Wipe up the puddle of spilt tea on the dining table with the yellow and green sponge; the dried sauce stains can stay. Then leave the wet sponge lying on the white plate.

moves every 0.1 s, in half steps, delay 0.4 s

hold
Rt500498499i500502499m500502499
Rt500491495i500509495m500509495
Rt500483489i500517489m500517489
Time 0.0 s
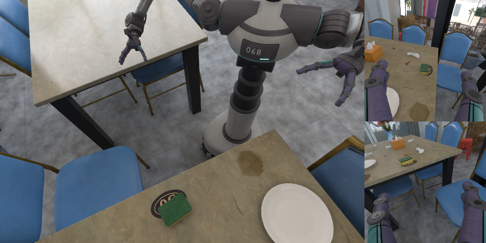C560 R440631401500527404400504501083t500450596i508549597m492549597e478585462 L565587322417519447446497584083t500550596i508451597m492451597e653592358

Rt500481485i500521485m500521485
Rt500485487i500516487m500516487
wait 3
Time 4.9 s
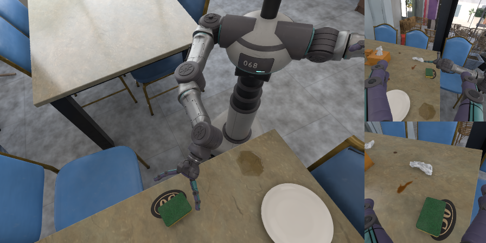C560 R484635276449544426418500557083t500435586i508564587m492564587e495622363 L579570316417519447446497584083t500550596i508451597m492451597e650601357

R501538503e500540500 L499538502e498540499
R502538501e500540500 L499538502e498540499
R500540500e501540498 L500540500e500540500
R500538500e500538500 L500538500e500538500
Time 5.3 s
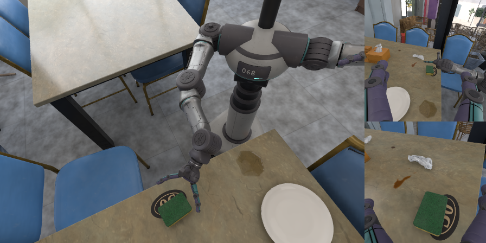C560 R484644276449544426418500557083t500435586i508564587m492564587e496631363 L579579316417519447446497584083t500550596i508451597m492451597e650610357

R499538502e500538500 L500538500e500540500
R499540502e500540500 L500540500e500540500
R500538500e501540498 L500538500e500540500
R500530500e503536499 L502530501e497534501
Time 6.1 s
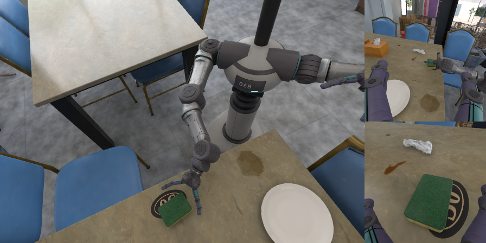C560 R484661276449544426418500557083t500435586i508564587m492564587e496648363 L579596316417519447446497584083t500550596i508451597m492451597e649627357

hold
hold
R498518496t500501501i500499501m500499501
R496536492t500505503i500495503m500495503
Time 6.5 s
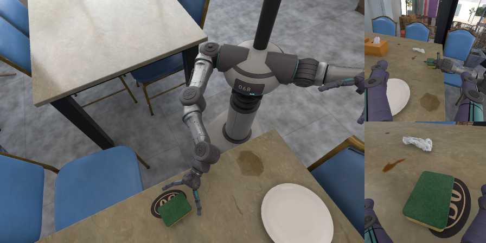C560 R484662276449544426418500557083t500435586i508564587m492564587e496650362 L579597316417519447446497584083t500550596i508451597m492451597e649628357

R496540492t500508506i500492506m500492506
R496538495t500510507i500490507m500490507
R497528498t500511507i500489507m500489507
R498518499t500512505i500488505m500488505
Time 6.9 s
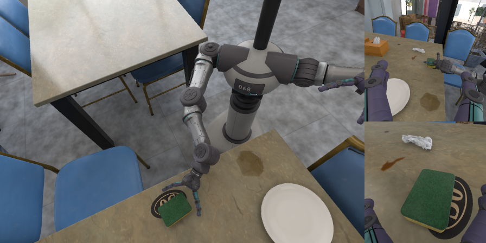C560 R483666276449544426418500557083t500437587i508563588m492563588e497652362 L579597316417519447446497584083t500550596i508451597m492451597e649628357

Rt500512503i500488503m500488503
Rt500509501i500488501m500488501
Ri500489500m500489500
Rt500503500i500489500m500490500
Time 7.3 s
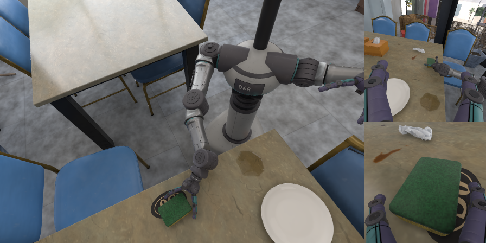C560 R482672275449544426418500557083t500449595i508551596m492551596e499654362 L579597316417519447446497584083t500550596i508451597m492451597e649628357

Rt500505500i500489500m500490500
Rt500508500i500495500m500496500
Rt500509500i500495500m500496500
Rt500510500i500495500m500496500
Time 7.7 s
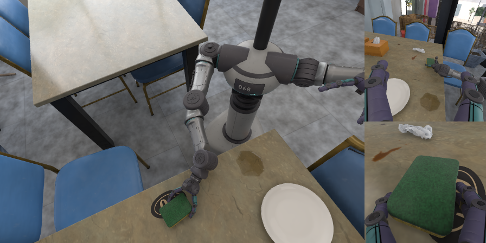C560 R483672275449544426418500557069t500458596i508538597m492537597e499654362 L579597316417519447446497584083t500550596i508451597m492451597e649628357

Rt500504500
R500498500t500497500
R502482501t500501500i500498500m500498500
R505464503t500508500i500494500m500495500
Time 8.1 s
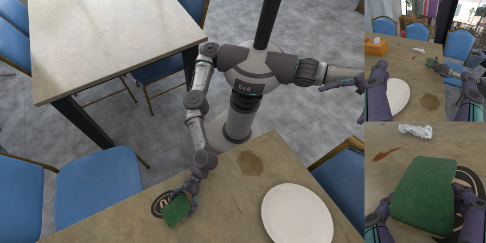C560 R483672275449544426418500557060t500464596i508535597m492534597e499654362 L579597316417519447446497584083t500550596i508451597m492451597e649628357

R515454510t500514500i500490500m500491500
R525450517t500514500i500489500m500490500
R531462518t500512500i500489500m500490500
R531476518t500510499m500491499
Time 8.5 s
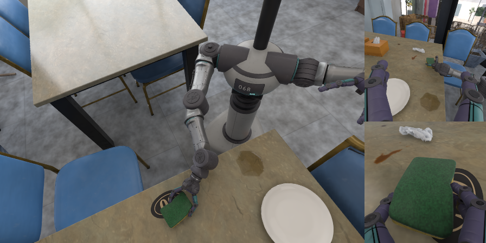C560 R483669275449544426418500557060t500463596i508534597m492533597e498652362 L579597316417519447446497584083t500550596i508451597m492451597e649628357

R518490512t500510499i500491499m500491499
R507496504i500491499m500491499
Rt500510499i500489499m500490499
R500500500t500507499i500492499m500492499
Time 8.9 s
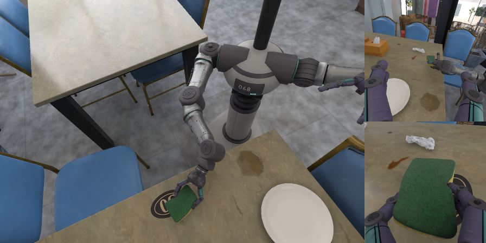C560 R489660279449544426418500557047t500471596i508529597m492529597e494649363 L579597316417519447446497584083t500550596i508451597m492451597e649628357

Rt500505500i500494499m500493499
R502500501500498500500t500503500m500495499
R512500511502490501500t500502500i500496500
R527502525503482499500i500496500m500496500
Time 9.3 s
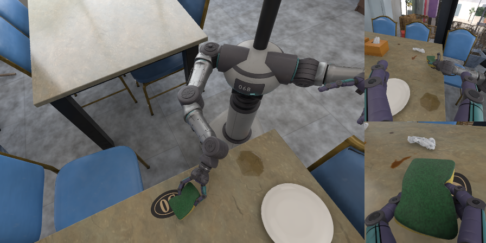C560 R490660279449544426418500557042t500473596i508527597m492527597e494649363 L579597316417519447446497584083t500550596i508451597m492451597e649628357

R541502540503474499500t500503500
R551502549503466499500t500503500i500496500m500496500e448518530
R555502554503464499500e458520527
R555504554504464498500
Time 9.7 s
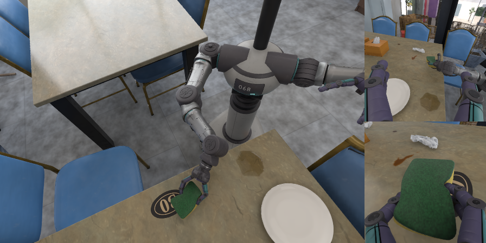C560 R493660282454545423414499551046t500470596i508528597m492527597e490650365 L579597316417519447446497584083t500550596i508451597m492451597e649628357

R555504554506462499500
R556504552504462501500t500504500
R556502552503462499500
R556504552504462498500
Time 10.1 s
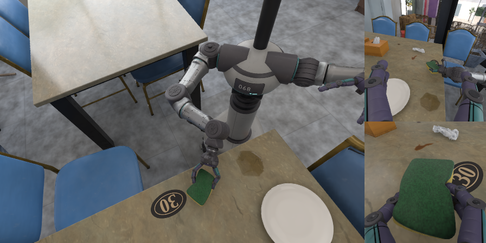C560 R505661293476547415404499527048t500469596i508529597m492528597e480654371 L579597316417519447446497584083t500550596i508451597m492451597e650628357

R556504552504462498500
R554506548504464501500e492510509
R549512542504472501500
R545520537503480499500
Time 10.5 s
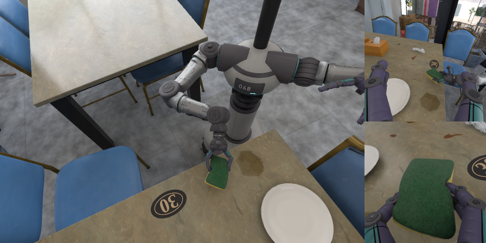C560 R518662305502549413400499497049t500469596i508529597m492528597e475654375 L579597316417519447446497584083t500550596i508451597m492451597e650628357

R542532531501488498500
R539538524
R540534522m500496499
R542528523
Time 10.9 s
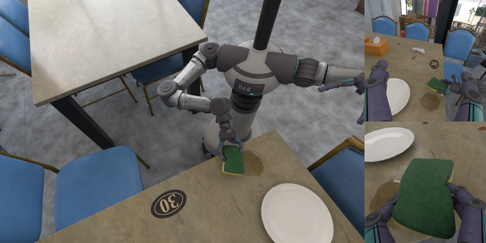C560 R529665315521552417403499476049t500468596i508529597m492528597e473656377 L579597316417519447446497584083t500550596i508451597m492451597e649628357

R545516518i500496500
R549504509
R550502497t500506500i500493499m500493499e543508471
R546500485t500509500i500490499m500491500
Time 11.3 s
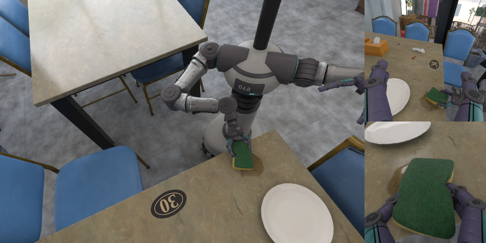C560 R538672321523552417404500474049t500469596i508529597m492529597e477661374 L579597316417519447446497584083t500550596i508451597m492451597e649628357

R539500471t500510500m500490500
R527500460t500508500m500492500
R506500456t500506500i500493500m500494500
R484500456t500504500i500495500m500496499
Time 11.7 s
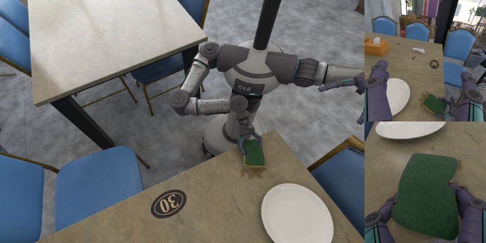C560 R549673320523552417404500474048t500470596i508529597m492528597e486662368 L579597316417519447446497584083t500550596i508451597m492451597e649628357

R466500465
R455500477t500503500m500497499
R451500491i500496500e468504519
R450500503m500497500e466504523
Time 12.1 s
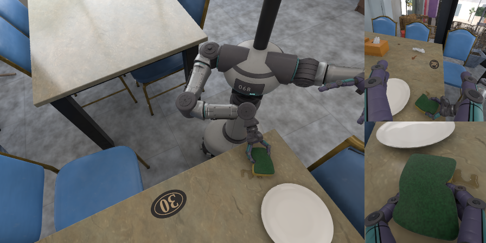C560 R551673311522552417403500474046t500471596i508528597m492526597e490661366 L580597316417519447446497584083t500550596i508451597m492451597e649628357

R454500515t500504500e463504526
R459500528
R476500539
R496500545
